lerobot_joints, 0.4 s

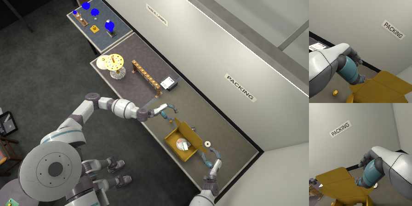R joints 103 53 -127 80 39 25 116, 812 -255 276, 8 87 -48, 99 -1 14, 45, tips 21 26 153, 30 91 155, 6 91 154. L joints 38 42 -43 115 2 -49 124, 737 104 271, 56 -71 -43, -80 -60 -4, 45, tips 21 -26 153, 29 -91 155, 6 -91 155. Torso joints 561. Base. Camera 427 -227 1711, 14 32 -94, 89 -46 -2
{"right_j1.pos": 103.0, "right_j2.pos": 52.9, "right_j3.pos": -126.7, "right_j4.pos": 80.0, "right_j5.pos": 39.4, "right_j6.pos": 25.5, "right_j7.pos": 115.5, "right_grip.pos": 38, "right_thumb_x.pos": 21.4, "right_thumb_y.pos": 25.6, "right_thumb_z.pos": 153.0, "right_index_x.pos": 29.8, "right_index_y.pos": 90.7, "right_index_z.pos": 154.7, "right_middle_x.pos": 5.9, "right_middle_y.pos": 90.8, "right_middle_z.pos": 154.5, "left_j1.pos": 37.9, "left_j2.pos": 42.1, "left_j3.pos": -43.4, "left_j4.pos": 114.9, "left_j5.pos": 1.5, "left_j6.pos": -49.1, "left_j7.pos": 123.9, "left_grip.pos": 38, "left_thumb_x.pos": 21.4, "left_thumb_y.pos": -25.5, "left_thumb_z.pos": 153.5, "left_index_x.pos": 29.4, "left_index_y.pos": -90.7, "left_index_z.pos": 154.8, "left_middle_x.pos": 6.0, "left_middle_y.pos": -91.1, "left_middle_z.pos": 154.7, "t1.pos": 561.3, "forward.pos": 0.0, "left.pos": 0.0, "turn_left.pos": 0.0}

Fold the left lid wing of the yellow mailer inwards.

{"right_j1.pos": 103.5, "right_j2.pos": 48.9, "right_j3.pos": -127.8, "right_j4.pos": 74.0, "right_j5.pos": 32.8, "right_j6.pos": 33.4, "right_j7.pos": 122.0, "right_grip.pos": 38, "right_thumb_x.pos": 21.5, "right_thumb_y.pos": 25.4, "right_thumb_z.pos": 153.0, "right_index_x.pos": 29.7, "right_index_y.pos": 90.7, "right_index_z.pos": 154.7, "right_middle_x.pos": 5.9, "right_middle_y.pos": 91.2, "right_middle_z.pos": 154.4, "left_j1.pos": 38.0, "left_j2.pos": 42.1, "left_j3.pos": -43.4, "left_j4.pos": 115.1, "left_j5.pos": 1.6, "left_j6.pos": -49.3, "left_j7.pos": 123.9, "left_grip.pos": 38, "left_thumb_x.pos": 21.3, "left_thumb_y.pos": -25.6, "left_thumb_z.pos": 153.5, "left_index_x.pos": 29.5, "left_index_y.pos": -90.4, "left_index_z.pos": 154.3, "left_middle_x.pos": 5.9, "left_middle_y.pos": -91.1, "left_middle_z.pos": 154.7, "t1.pos": 560.8, "forward.pos": 0.1, "left.pos": 0.2, "turn_left.pos": 0.0}
